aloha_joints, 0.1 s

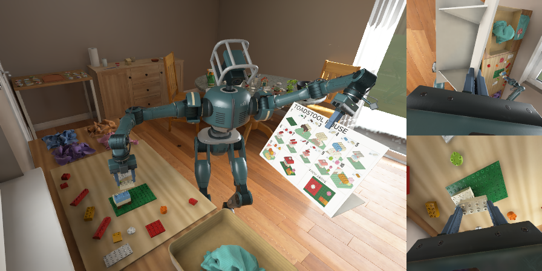R joints 86 79 -81 77 -91 95 -17, 428 -556 130, 0 1 -100, -27 96 1, 57. L joints 132 38 -112 50 138 -100 34, 541 278 431, 13 -48 -87, 23 -83 50, 3. Torso joints 299. Base. Camera 1244 -352 828, -85 15 -50, 15 99 3
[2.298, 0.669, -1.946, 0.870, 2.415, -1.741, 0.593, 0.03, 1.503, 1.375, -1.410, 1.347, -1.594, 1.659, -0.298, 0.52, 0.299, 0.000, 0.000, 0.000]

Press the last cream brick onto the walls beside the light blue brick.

[2.300, 0.667, -1.944, 0.861, 2.418, -1.746, 0.592, 0.00, 1.524, 1.348, -1.432, 1.216, -1.611, 1.655, -0.569, 0.42, 0.297, 0.000, 0.000, 0.000]
